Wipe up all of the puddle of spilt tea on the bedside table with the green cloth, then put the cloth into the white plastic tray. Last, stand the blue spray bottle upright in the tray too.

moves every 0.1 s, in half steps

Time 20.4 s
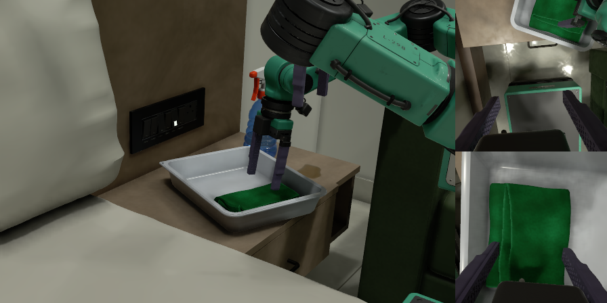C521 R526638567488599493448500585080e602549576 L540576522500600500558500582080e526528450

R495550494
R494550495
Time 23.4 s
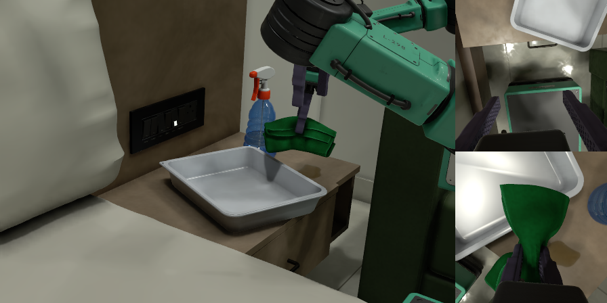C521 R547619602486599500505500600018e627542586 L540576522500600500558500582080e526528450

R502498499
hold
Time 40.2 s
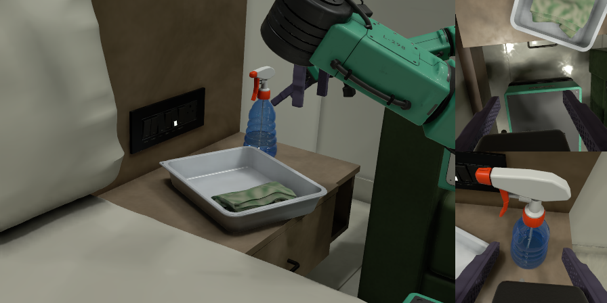C521 R540610636441569542558500582080e645554588 L540576522500600500558500582080e526528450

R473530518
R461544524
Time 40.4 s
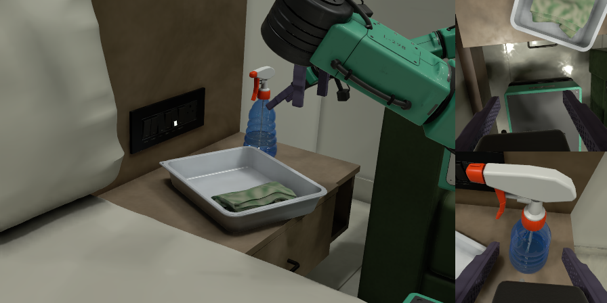C521 R536615639441570541558500582080e641555588 L540576522500600500558500582080e526528450

R456546528
R461544524
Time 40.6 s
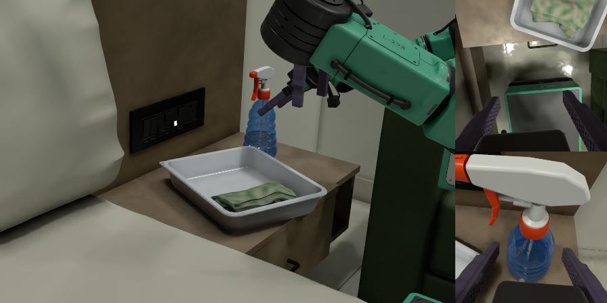C521 R532620642441570541557500582080e634557588 L540576523500600500558500582080e526528450

R468536521
R475528516
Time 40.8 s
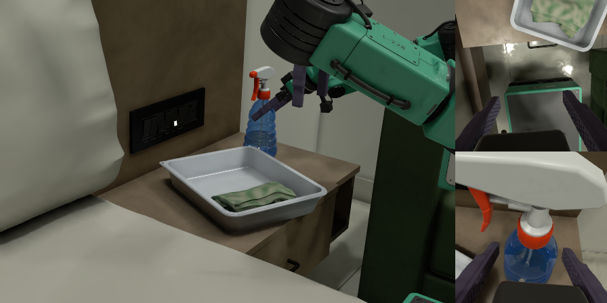C521 R529624644441570541557500582080e629560587 L540576522500600500558500582080e526528450

R481520512
R489510506
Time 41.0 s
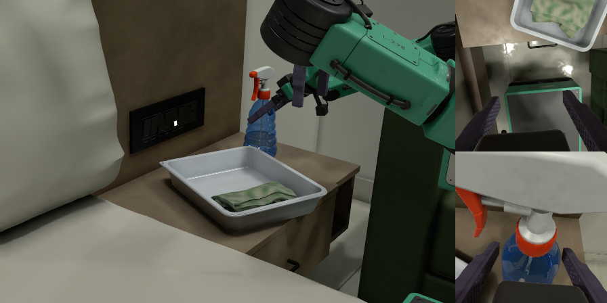C521 R527626645441570541557500582080e625561586 L540576522500600500558500582080e526528450

hold
hold
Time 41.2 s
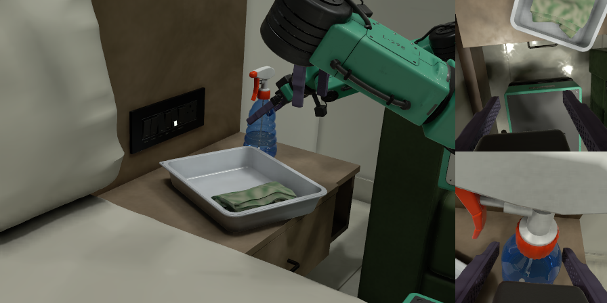C521 R526626645441569541557500582080e624562586 L540576522500600500558500582080e526528450

R502496499500500500471
hold
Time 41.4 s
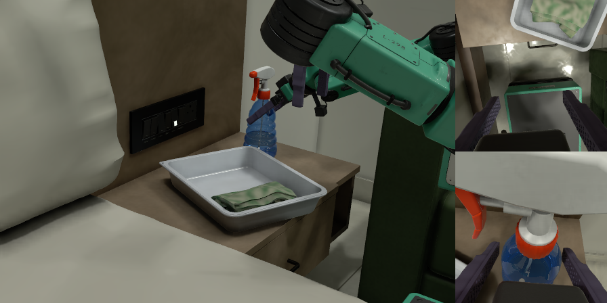C521 R526626645441570541557500582080e624562586 L540576522500600500558500582080e526528450

hold
hold
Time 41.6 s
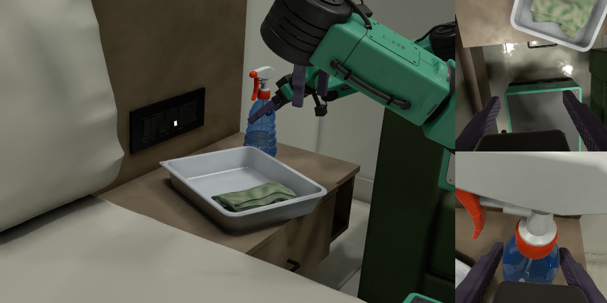C521 R526626645441570541557500582067e624561586 L540576522500600500558500582080e526528450

R502494499
R508476494
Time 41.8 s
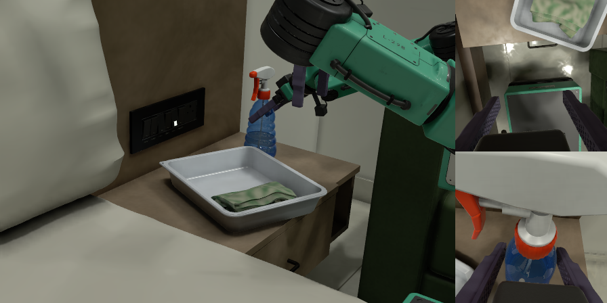C521 R527626645441570541557500582061e624561586 L540576522500600500558500582080e526528450

R516452488
R527430480e548466511
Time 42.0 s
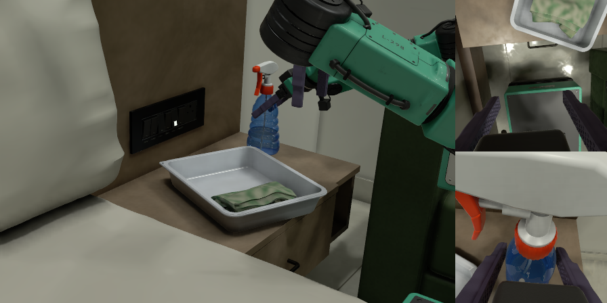C521 R529620644442570541558500582061e627559587 L540576523500600500558500582080e526528450

R535422474e557464510
R535432474e554474505
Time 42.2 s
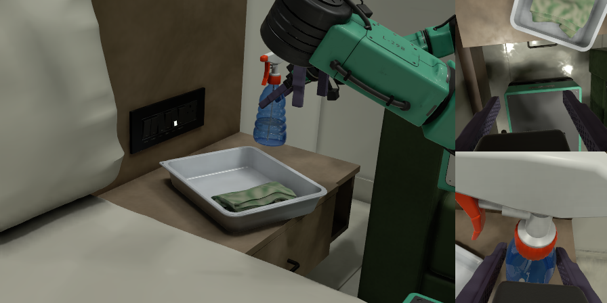C521 R533613641442570541558500582061e634556588 L540576523500600500558500582080e526529450

R526448478e541482502
R515470486
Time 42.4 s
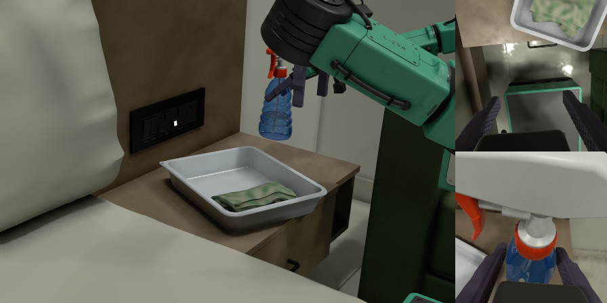C521 R535609639442570541558500582061e639554588 L540576522500600500558500582080e526529450

hold
hold
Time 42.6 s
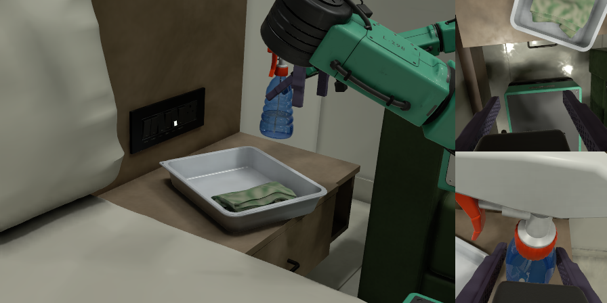C521 R536608639441570541557500582061e640553588 L540576523500600500558500582080e526529450

hold
hold
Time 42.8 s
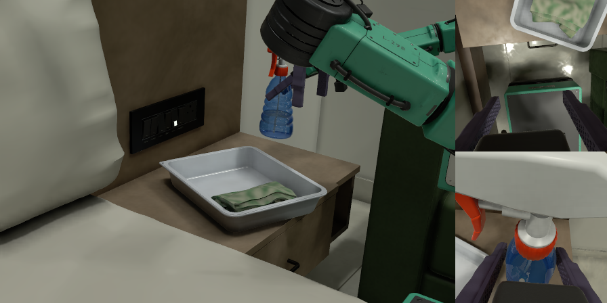C521 R536608639441570541557500582061e640553588 L540576523500600500558500582080e526529450

hold
hold
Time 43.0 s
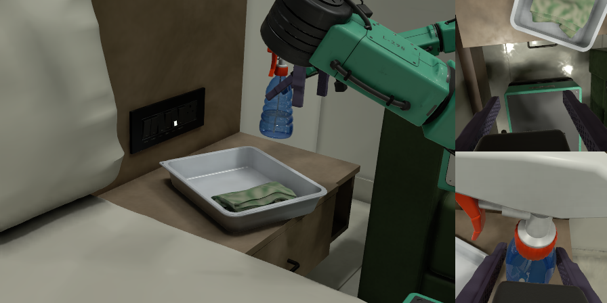C521 R536608639441570541557500582061e640553588 L540576523500600500558500582080e526529450

R500492497
hold
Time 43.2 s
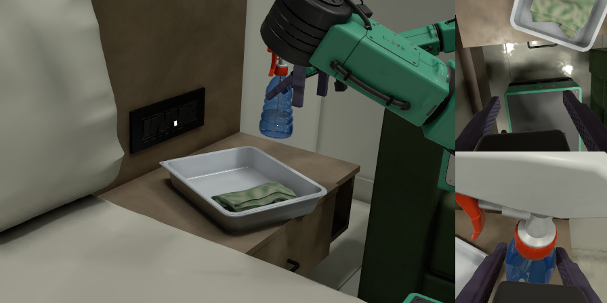C521 R536608639441570541557500582061e640553588 L540576523500600500558500582080e526529450

hold
hold
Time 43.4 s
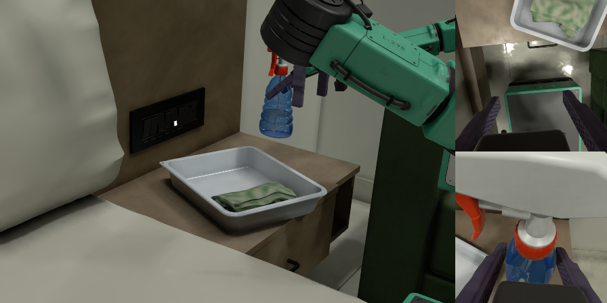C521 R536608639441570541557500582061e640553588 L540576523500600500558500582080e526529450

R488496481
R473496460
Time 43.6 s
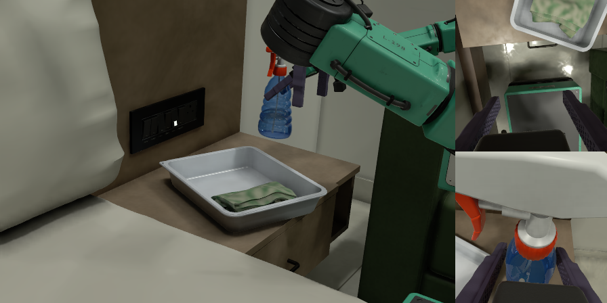C521 R534608637441570541557500582061e639553588 L540576523500600500558500582080e526529450

R458496437
R449498421
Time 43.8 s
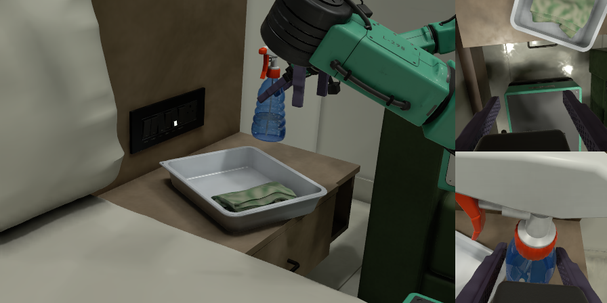C521 R529608630442570541558500582061e636553588 L540576523500600500558500582080e526529450

R444498415
R443496413e450498493
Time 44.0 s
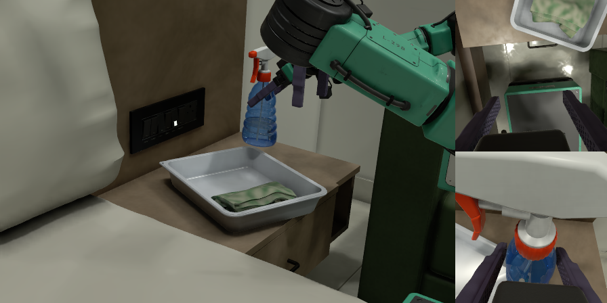C521 R522608621442570541558500582061e632554588 L540576523500600500558500582080e526529450

R441498411e442496489
R441498411e439500485
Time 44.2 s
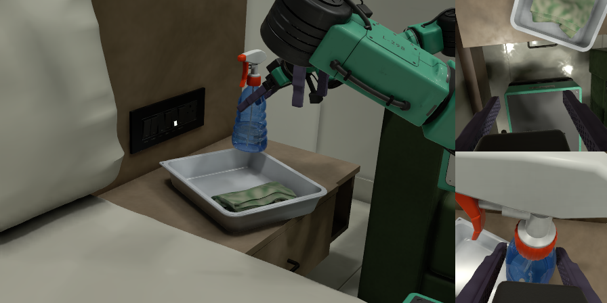C521 R516609612442570542558500582061e626554587 L540576522500600500558500582080e526529450

R445508416e440506483
R452520426e442514483
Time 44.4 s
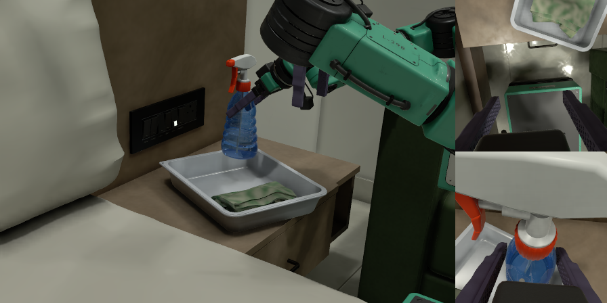C521 R510610603442570542558500582061e619554585 L540576522500600500558500582080e526528450

R469540451e460522483
R488556477e474530489
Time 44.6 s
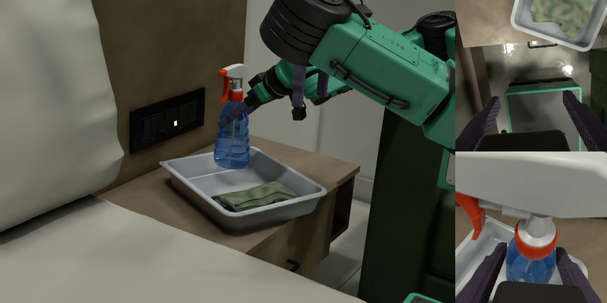C521 R507615599441570542558500582061e615556583 L540576522500600500558500582080e526528450

R501554494e491528494
R503538500e492520496
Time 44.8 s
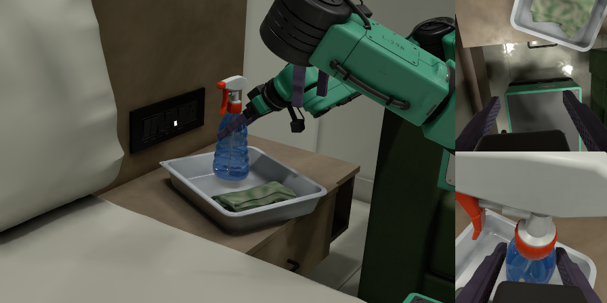C521 R507621599441570541558500582061e613560582 L540576522500600500558500582080e526529450

R503524500
R503522498500500500519
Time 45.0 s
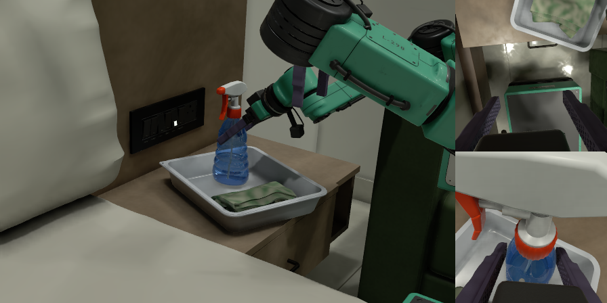C521 R507624598441570541557500582061e613561582 L540576522500600500558500582080e526529450

R503512500
hold
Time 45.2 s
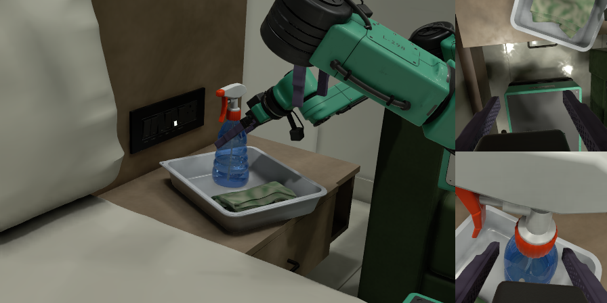C521 R507625599441569541558500582080e613562582 L540576522500600500558500582080e526529450

hold
hold
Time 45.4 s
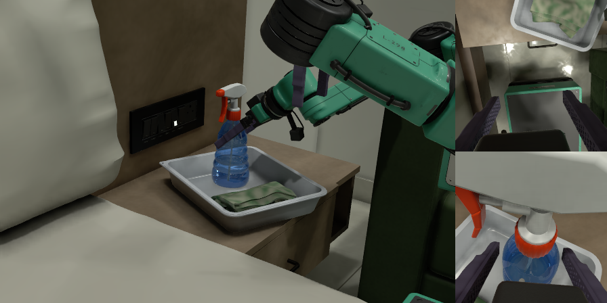C521 R507625599441570541558500582080e613562582 L540576522500600500558500582080e526529450

hold
hold
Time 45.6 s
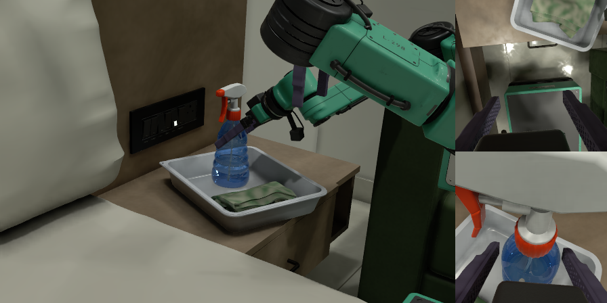C521 R507625599441570541558500582080e613562582 L540576522500600500558500582080e526529450

hold
hold
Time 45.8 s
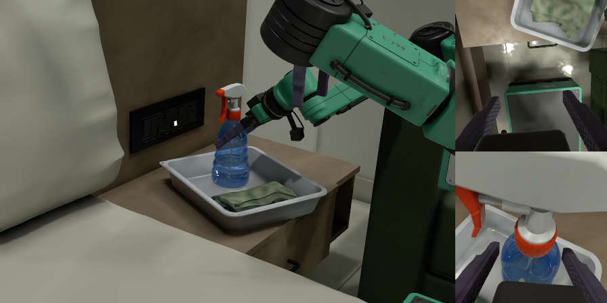C521 R507625599441570541558500582080e613562582 L540576522500600500558500582080e526529450

R503500500
hold
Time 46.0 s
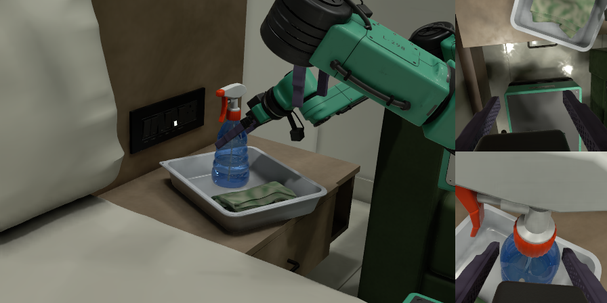C521 R507625599441570541558500582080e613562582 L540576522500600500558500582080e526529450

hold
hold
